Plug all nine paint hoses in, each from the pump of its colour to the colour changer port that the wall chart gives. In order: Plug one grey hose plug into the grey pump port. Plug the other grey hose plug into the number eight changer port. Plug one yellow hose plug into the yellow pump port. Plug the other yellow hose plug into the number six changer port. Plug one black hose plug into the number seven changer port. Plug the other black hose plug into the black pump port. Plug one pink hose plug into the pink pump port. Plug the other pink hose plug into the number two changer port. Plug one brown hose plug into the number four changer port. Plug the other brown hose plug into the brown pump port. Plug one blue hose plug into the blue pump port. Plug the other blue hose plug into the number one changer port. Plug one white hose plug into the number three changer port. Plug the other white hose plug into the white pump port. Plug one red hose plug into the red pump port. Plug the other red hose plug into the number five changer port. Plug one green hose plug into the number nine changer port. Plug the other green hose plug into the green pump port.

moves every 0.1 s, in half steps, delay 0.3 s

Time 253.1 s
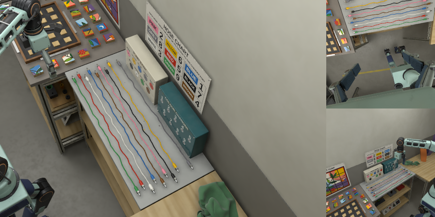C556 R403775478500600499559500420138e368719399

hold
B503502500
B512508500
B524515500
B534523499
B542528499
B548531499
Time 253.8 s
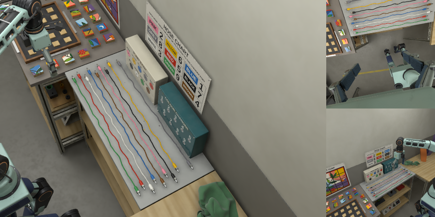C556 R404775481500600500559500420138e369719401

B549532500
B547531500
B543528499
B536523499
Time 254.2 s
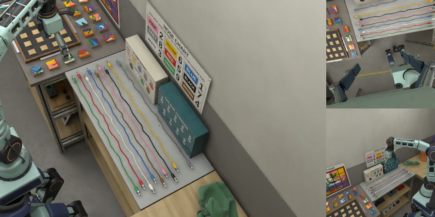C556 R412775503500600500559500419138e376719420

B526517500
B514510500
hold
hold
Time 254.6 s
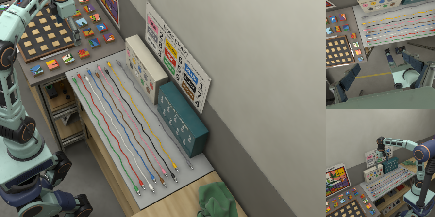C556 R420775523500600499559500419138e385719442

hold
hold
hold
hold
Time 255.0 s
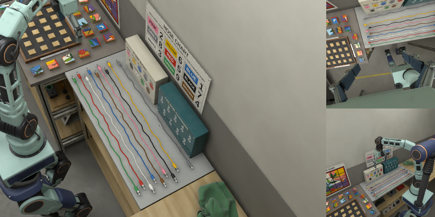C556 R421775524500600499559500419138e386719446

hold
R500504500
R500516500e500516500
R500532500e500534500
R500544500e500544500
R500544500e500544500
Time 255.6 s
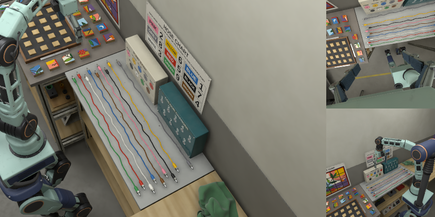C556 R421776525500600500559500419138e386720445

R500536500e500540500
R500522500e500526500
R500506500
hold
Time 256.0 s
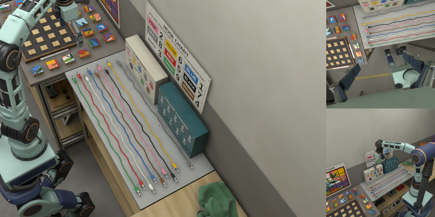C556 R421784525500600499559500419138e386727445

hold
hold
R501504503500498500460
R507518514500490500460
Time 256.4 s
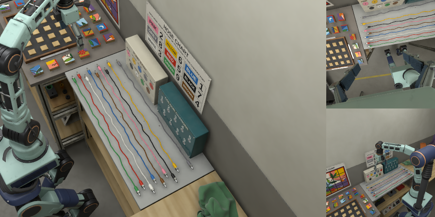C556 R421786525500600499559500419138e386731446

R514536530498480499460
R522554546497470501460
R528568557497462501460
R532578563497458501460
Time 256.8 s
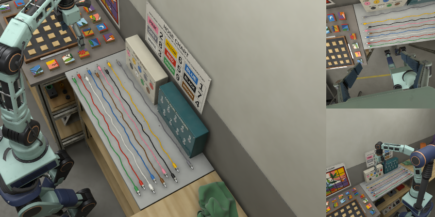C556 R422789527500600499563500422123e386731447

R534584569498456499460
R536586569500456500460
R536588569500456500465
R536586569500456500500
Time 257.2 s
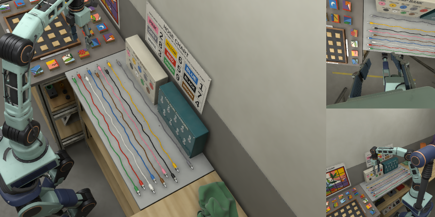C556 R428804539499600496582499443066e392734459

R534586569498456499500
R534586569498456499500
R534586569500458500500
R535586567500458500500
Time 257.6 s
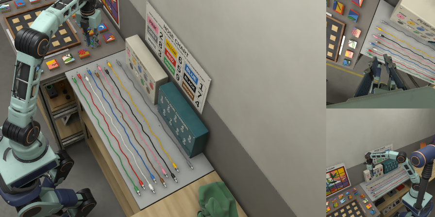C556 R436825556500600494597499478024e402746479

R535586567500456500500
R536586563500456500500
R541584556501456498500
R542578546501456498500
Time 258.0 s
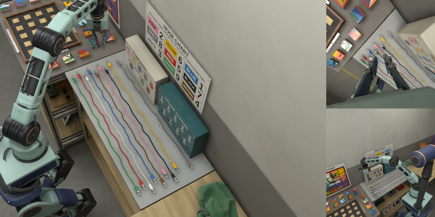C556 R444844570501600493600500510024e411762495

R542572535498458499500
R537560524500466500500
R533550518501476498500
R525536513501488498500
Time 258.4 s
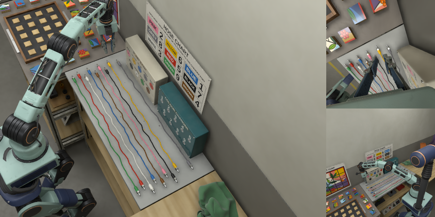C556 R452861580503600491591501541024e417781505

R517528507
R508516501
hold
hold
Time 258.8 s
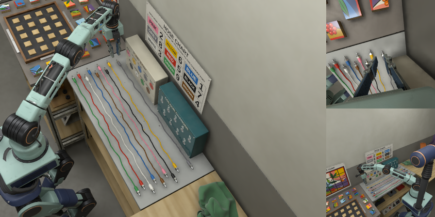C556 R457869583504600492586501551024e419790508

hold
hold
hold
hold
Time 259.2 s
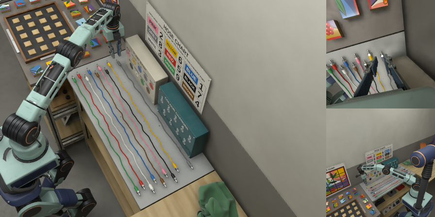C556 R458870583504600492586501551024e420791508

R509518493
R516536487500498500500
R517546485500496500500
R510544491
R504538495
R503528497500498500500
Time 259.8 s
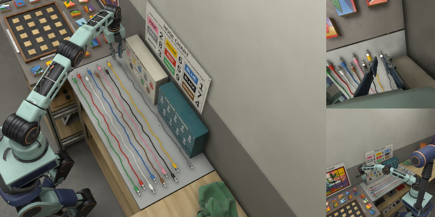C556 R460874581504600492586501551024e421791508

R501514498
R500504500
hold
hold
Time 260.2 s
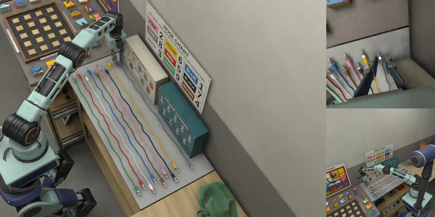C556 R461882580504600492585501553024e422793508

R491504496
R482504490
R477504488500500500500
R479504489502500501500
R486504488513498505500
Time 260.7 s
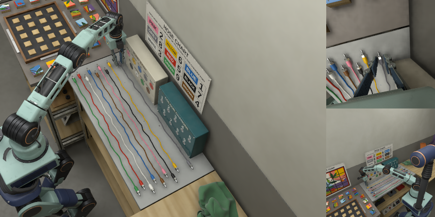C556 R461882580505600492585500553023e422790507

R496502490527498509500
R502500490534498512500
R504500491534500512500
R504500491531498515500
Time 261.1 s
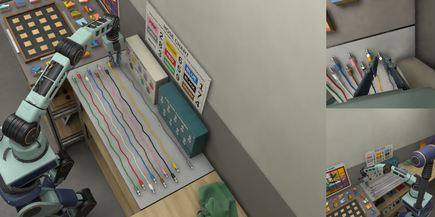C556 R457882578504600497585499553023e422783504

R505502489528498516500
R506502490527498518500
R506504490525498517500
R507504494515498511500
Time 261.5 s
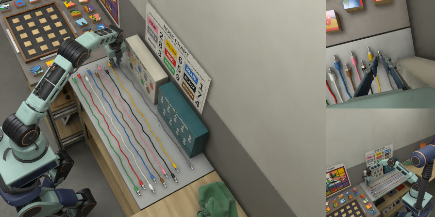C556 R458882575492597525584493553023e433770487

R503504497505498504500
hold
hold
hold
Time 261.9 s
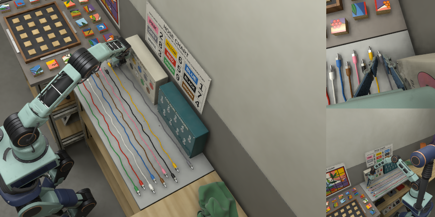C556 R459881574483590540585493553023e441771478

hold
hold
R501504498498500499477
hold
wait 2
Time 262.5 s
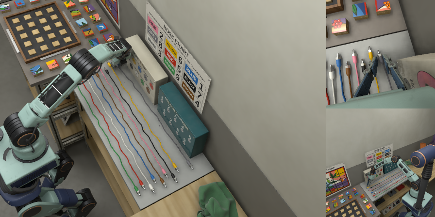C556 R459881574482590539584493553023e441771478

hold
hold
hold
hold
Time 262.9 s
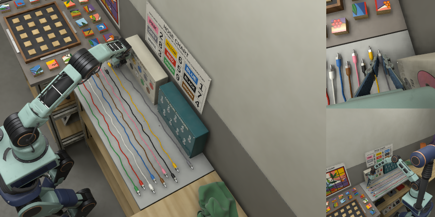C556 R459881574483590539585493553015e441771478

R503482493500506500500
R505460487500516500500
R508432482499532502500
R511418474498546504500
R514408467501554503500
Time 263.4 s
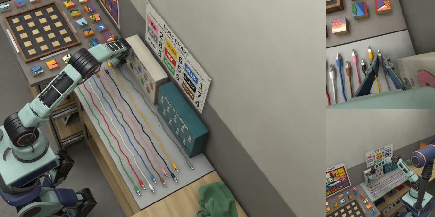C556 R459881573483590539585493552014e441770477

R518406458501558503500
R525416441498558504500
R532432424498556504500
R541458413500556504500
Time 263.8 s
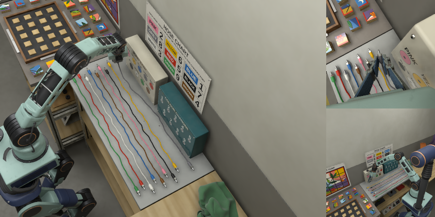C556 R461864568495590544597494522014e430755471

R544478406500558504500
R545494402498558504500
R545498404499558502500
R545502415499558502500
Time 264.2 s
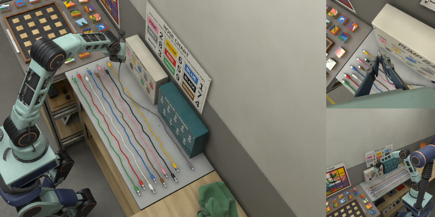C556 R468849552512590543598497479014e415741461

R542502426498558504500
R542506452498554504500
R541514476499548502500
R534520497497532501500
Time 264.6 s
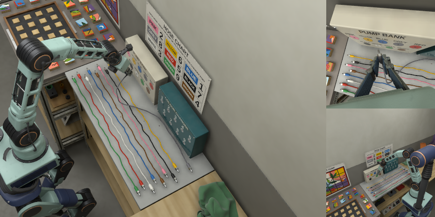C556 R478848532527590534580499439014e406737456

R523518507498516499500
R512512507
hold
hold
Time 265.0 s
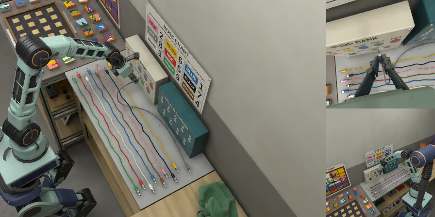C556 R486850525535591523555500416014e405738462

hold
hold
hold
hold
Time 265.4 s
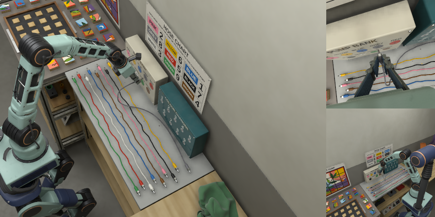C556 R487852526536591522553500415014e406739464

R502500501
R506500502500502500500
R508502506499504502500
R510502506
R510500506
R509500504
R510500506
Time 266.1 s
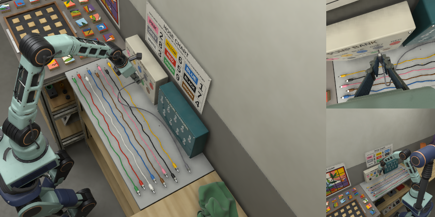C556 R488852527536591521552500414014e407740465

R510500506
R510500506503500499500
R510500506
R510500506501500498500
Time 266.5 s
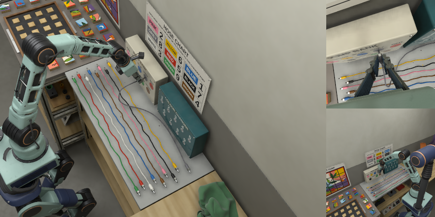C556 R490852528535591521551500414014e409741466

hold
hold
R508498506502500496500
R516498509504500495500
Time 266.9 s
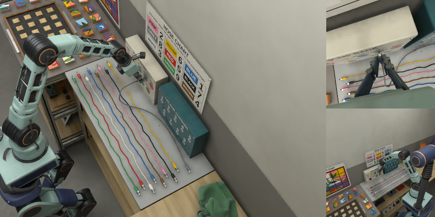C556 R492852529535591521551500414014e410741467

R522496514
R526496515504500495500
R526496515
hold
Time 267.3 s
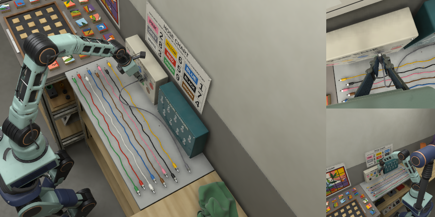C556 R492852529536591522551500414014e410742467

hold
R507498503502500496500
R498500499500500500500
R496500498
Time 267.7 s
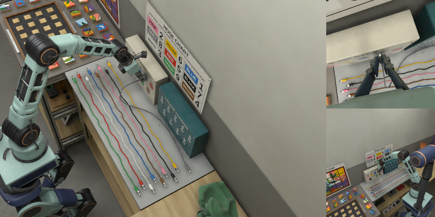C556 R493852530535591522551500414014e411742468

hold
hold
R496500498499500502510
R496500498499500502506
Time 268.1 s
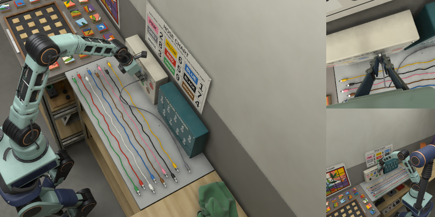C556 R493852530535591522551500414014e410742467

hold
hold
hold
hold
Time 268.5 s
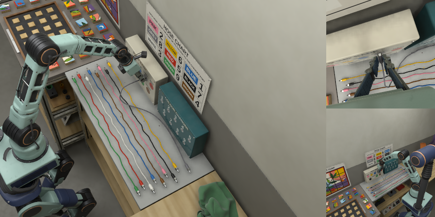C556 R493852530535591521551500414021e410742467

R492478492
R489458480500502500500
R498448454502508501500
R513454427502516505500
R535472406503526508500
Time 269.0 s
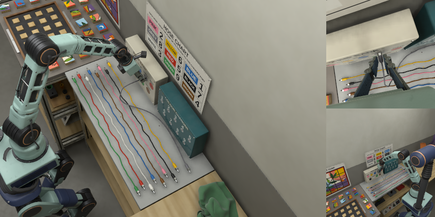C556 R492851529535591521551500414021e409741466

R549490395502534510500
R556500393502536512500
R558500394504538512503
R556502391504538510500
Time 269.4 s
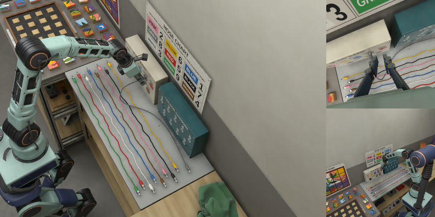C556 R495841515535592519541503409021e406737458

R556502391504538510500
R554502392502536510500e536514498
R556502391502536510500
R556502393502536510500
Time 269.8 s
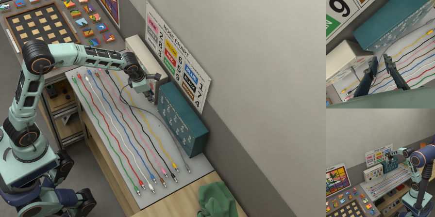C556 R508841488531594512510509401024e413738453

R555502391504538510500
R555502391504538510500
R555502391502538510500
R554502392502536510500
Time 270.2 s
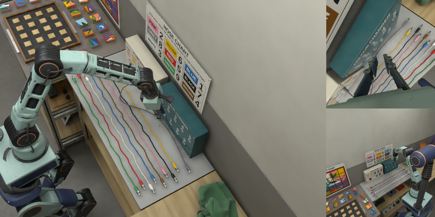C556 R519841468526596507485511402024e420741453

R554502392502536510500
R555504389504538510500
R554510397504536510500
R556536417503536508500
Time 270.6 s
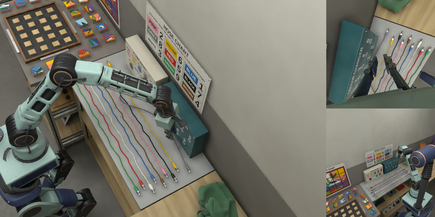C556 R531842445519598503458511410024e433748449

R557566442503538508500
R546584478502538510500
R535586504503536508500
R525574519504528506500
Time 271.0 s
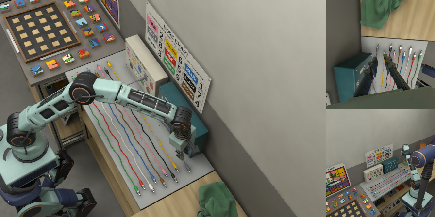C556 R544847421511599502431509428024e454768439

R519562517503520503500
R516548513
R513536510500502500500
R507518505
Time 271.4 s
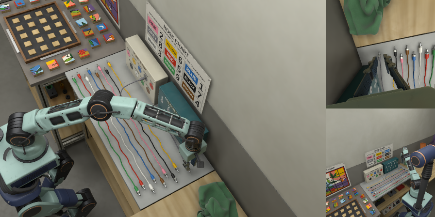C556 R551863421505600503416505446024e462781437

R502506501
hold
hold
hold
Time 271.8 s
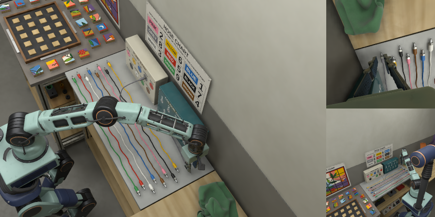C556 R553871423503600503414504449024e465788437

hold
R500500500
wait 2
R494516510
R489534521500502500500
R488544523
